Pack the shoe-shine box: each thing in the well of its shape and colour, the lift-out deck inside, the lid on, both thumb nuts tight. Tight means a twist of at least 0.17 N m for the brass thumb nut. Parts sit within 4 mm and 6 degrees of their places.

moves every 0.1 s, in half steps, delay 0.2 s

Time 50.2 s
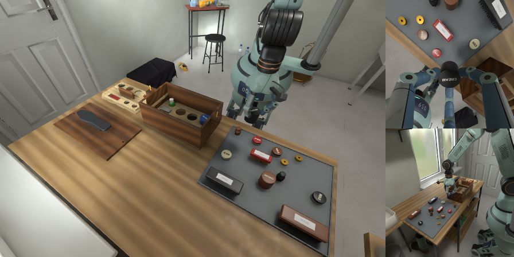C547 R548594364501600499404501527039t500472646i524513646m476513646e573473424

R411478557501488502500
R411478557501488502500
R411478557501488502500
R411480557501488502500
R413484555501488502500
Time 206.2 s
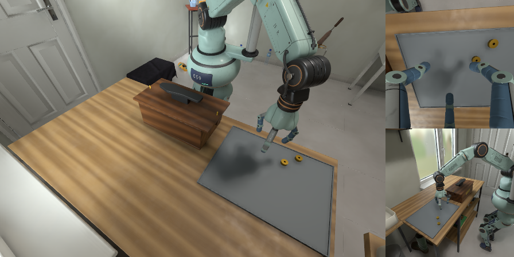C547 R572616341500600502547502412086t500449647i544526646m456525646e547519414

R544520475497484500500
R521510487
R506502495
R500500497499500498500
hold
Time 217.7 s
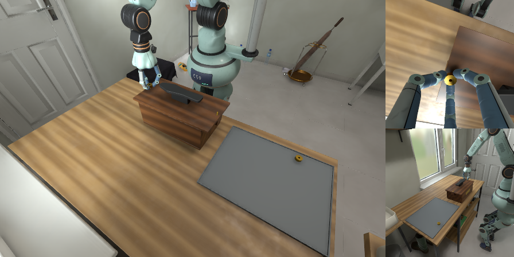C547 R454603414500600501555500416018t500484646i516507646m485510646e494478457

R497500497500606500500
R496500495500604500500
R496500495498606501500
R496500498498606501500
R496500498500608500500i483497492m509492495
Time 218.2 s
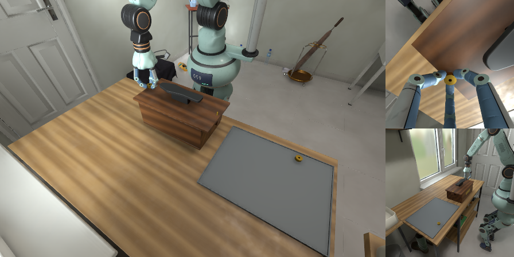C547 R454603414500600500460500408018t500483646i515507646m485509646e494478457

R495500497500608500500
R494500500498606501500
R494500500500606503500
R494500500501608502500
R496500501500608500500
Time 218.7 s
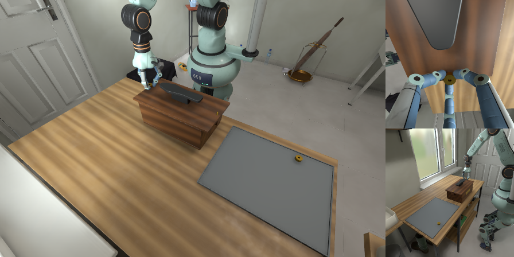C547 R454603413500600500402500483018t500483646i515508646m484508646e494478457

R496500501498606501500
R497500503498606501500
R497498503500608500500i486497493m512495494
R497498503500608500500
R497500503501606502500
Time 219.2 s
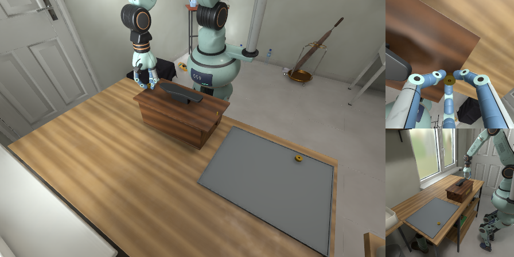C547 R454603413500600500431500573018t500483646i513509646m482507646e494478457

R498500504501606502500
R500498503500606500500
R500498503500606500500t500511495i487495494m513494494
R500500503501598502500
R501500502501562502500
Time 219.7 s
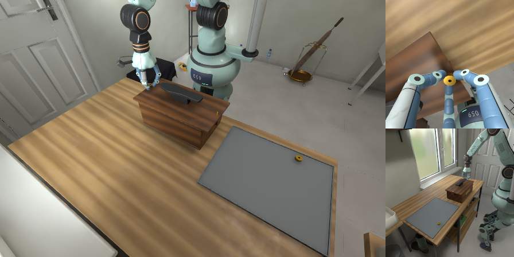C547 R453603413500600500523500597018t500484646i513509646m482508646e494478457

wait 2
R501498502500500500500
Rt500508497i489496495m510495496
R503500500t500503499i496499499m503498499
R503502500500498500500t500499500i501501500m499500500
R503502500t500497500i502502500m497502500
R503502500500496500500t500495500i504503500m495503500
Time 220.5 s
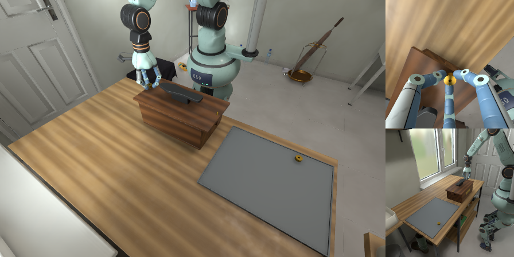C547 R453603413500600500549500587019t500483647i515509647m483509646e494478457

R503500500500492500500t500493500i506504500m495504500
R500500500500482500500m498502500
R499500498500446500500t500497500i503501500
R499500498500410500500m501500500
R500500500500394500500
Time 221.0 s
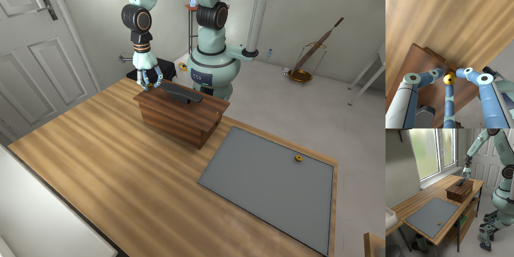C547 R454604413500600500537500593034t500475647i521513647m478512646e494478457

R500500500500392500500
R500500500500392500500
R500500500502390499500
R500500500502390499500
R500500500500388500500
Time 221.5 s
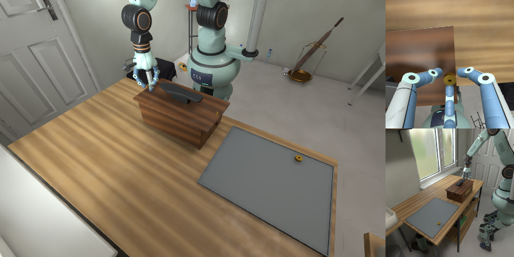C547 R454604413499600500444499583033t500475647i521513647m479512646e494478457

R500500500499390498500
R500500500502390499500
R500500500502392499500
R500500500500388500500
R500500500500388500500
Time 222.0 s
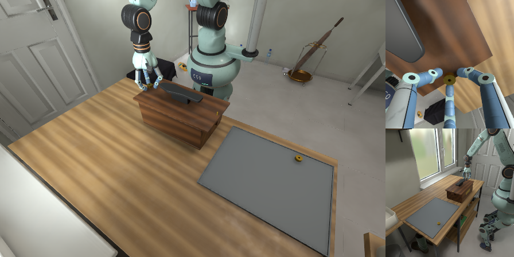C547 R454604413500600501400500494033t500475647i521513647m479512646e494478457

R500500500500390500500
R500500500502392499500
R500500500502390499500
R500500500500390500500
R500500500500390500500
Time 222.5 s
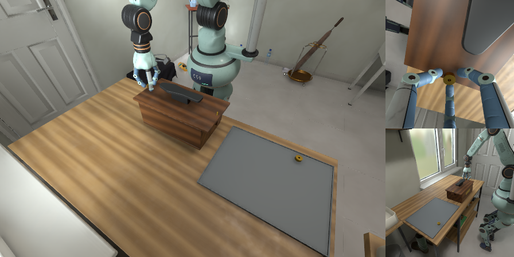C547 R454604413499600501454500411033t500475647i521513647m479512646e494478457

R500500500502392499500
R500500500502390499500
R500500500500388500500
R500500500500388500500
R500500500500390500500
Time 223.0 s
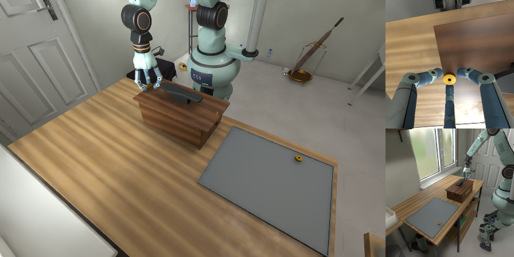C547 R454604413500600500552501415033t500475647i521513647m479512646e494478457

R500500500502390499500
R500500500502390499500
R500500500500390500500
R500500500500390500500
R500500500500398500500
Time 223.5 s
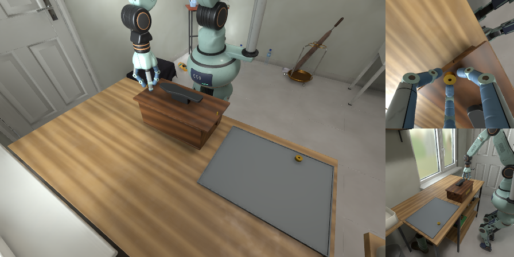C547 R454604413500600501600500502033t500475647i521513647m479512646e494478457

R500500500500436500500
R500500500500476500500
hold
hold
Rt500505500i495497500m504498500
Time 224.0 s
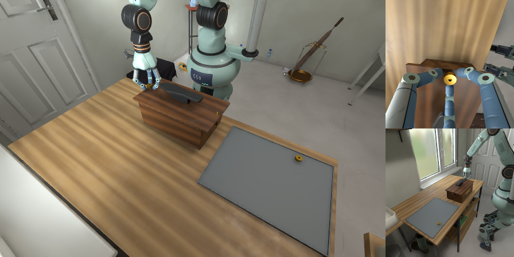C547 R454604413499600500582500558033t500475647i521513647m479512646e494478457

R500500500500502500500
R500500500500504500500t500505500i495497500m504498500
R500500500500506500500t500504500i497498500m504498500
R500500500500516500500t500504498i495497497m504497498
R500500500500530500500t500507496i490494494m509495495
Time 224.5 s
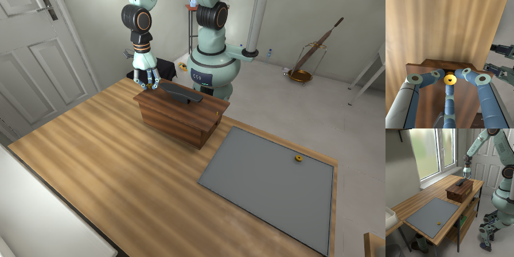C547 R454604413499600500583500555023t500481647i517510647m483510647e494478457

R500500500500562500500
R500498500500592500500t500507497i489495495m509494495
R500498500500606500500t500507497i488495494m509494495
R500498500498610501500t500509496i486494493m511493494
R500498500498610501500t500510495i485493492m512492493
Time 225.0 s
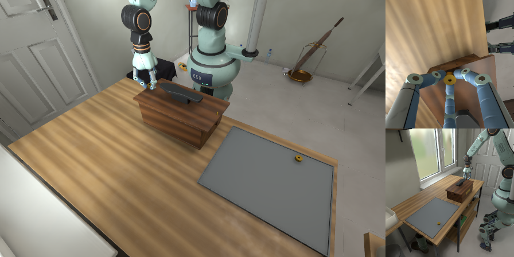C547 R454604413500600501600500495019t500482645i516508646m485509645e494478457

R500498500500608500500m513492493
R500498500500608500500
R500498500500608500500
R500496500500608500500
R500498500500608500500
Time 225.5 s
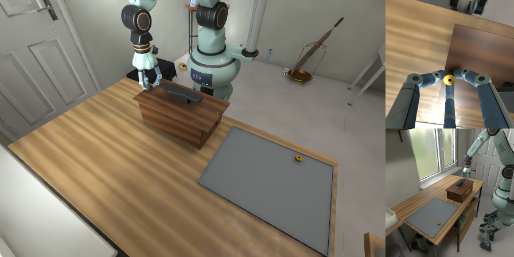C547 R454604413500600500548500412019t500483645i515508646m485509645e494478457

R500498500500610500500
R500496500500610500500
R502496499498608501500
R502498499498608501500
R500498500500608500500
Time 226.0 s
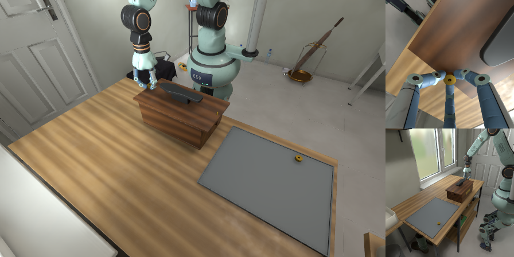C547 R454604413500600500450500413019t500483645i515508646m485509645e494478457

R500496500500608500500
R502496499500610500500
R502498499500608500500
R500498500500608500500
R500496500498608501500
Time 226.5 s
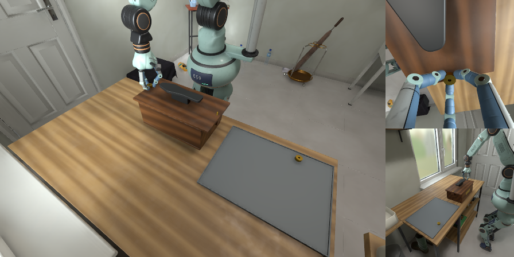C547 R454604413500600500400500497019t500483645i515509646m484509645e494478457

R500496497500606503500
R500496497500606500500
R499496498500610500500
R500496500500610500500i486492493m514491492
R500496500498608501500
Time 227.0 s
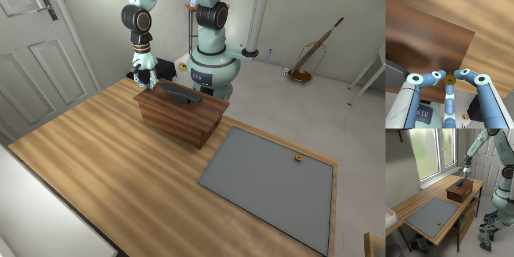C547 R454604413500600500444500583019t500483645i515509646m484509646e494478457

R499496498498608501500
R499496498500608500500
R499498498500600500500
R500498500501566502500
R500496500
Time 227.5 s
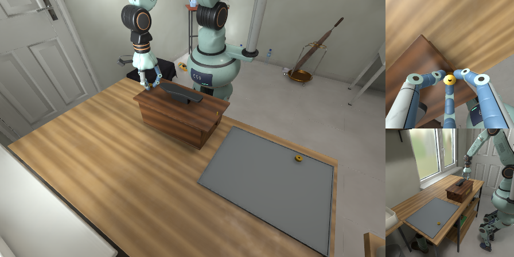C547 R454604413500600500539500592019t500483645i515509646m484509646e494478457

hold
hold
R500498500t500505498i492496496m507495496
R500498500500498500500t500501500i499500500m501500500
R500498500500492500500t500498500i502501500m498501500
R500498500500482500500t500496500i503502500m497502500
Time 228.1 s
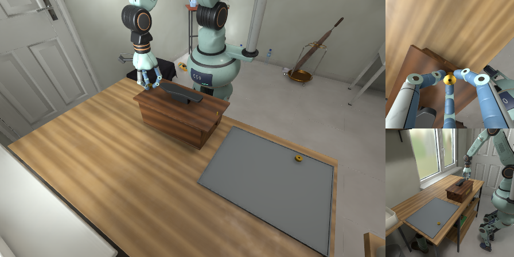C547 R454604413500600501547500588020t500482646i516509646m484509646e494478457

R500500500500446500500
R500500500499410498500t500498500i502501500m498501500
R500500500499394498500t500499500i503501500
R500500500500390500500t500498500i503501500m498501500
R500500500500390500500t500497501i502501500
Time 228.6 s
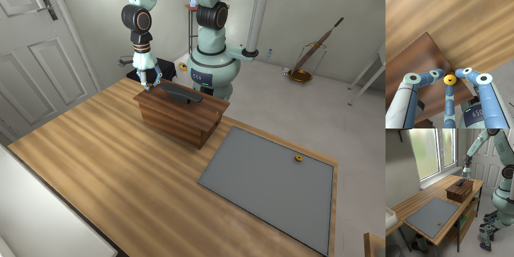C547 R454604413500600500491500600027t500479646i519511647m481511646e494478457

R500500500502390499500m498501501
R500500500502390499500
R500500500500390500500
R500500500500390500500
R500500500500392500500
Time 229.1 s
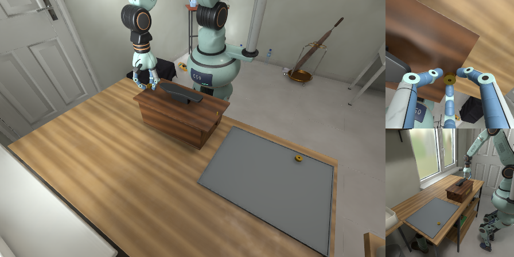C547 R454604413500600500409499542032t500476646i521512647m478512647e494478457

R500500500500390500500
R500500500502390499500
R500500500502390499500
R500500500500392500500
R500500500500390500500
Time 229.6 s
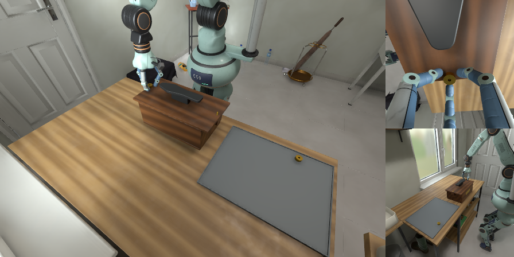C547 R454604413500600501417500445033t500476646i521512647m478512647e494478457

R500500500502390499500
R500500500502390499500
R500500500500390500500
R500500500500392500500
R500500500502392499500
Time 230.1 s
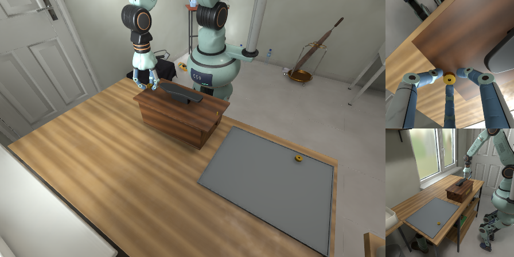C547 R454604413499600500505500400033t500476646i521512647m478512647e494478457

R500500500502390499500
R500500500500390500500
R500500500500390500500
R500500500500390500500
R500500500500392500500
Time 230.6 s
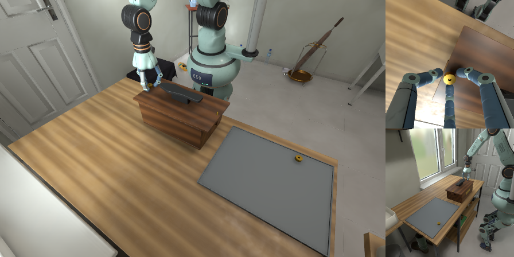C547 R454604413500600500588501453033t500476646i521512647m478512647e494478457

R500500500500390500500
R500500500502388499500
R500500500502398499500
R500500500500436500500
R500500500500476500500
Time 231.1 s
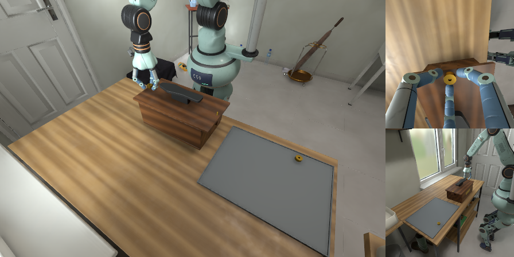C547 R454604413500600501587500549033t500476646i521512647m478512647e494478457

hold
hold
R500500500500502500500t500505500i496498500m505497500
hold
R500500500500504500500t500505500i496498500m505497500
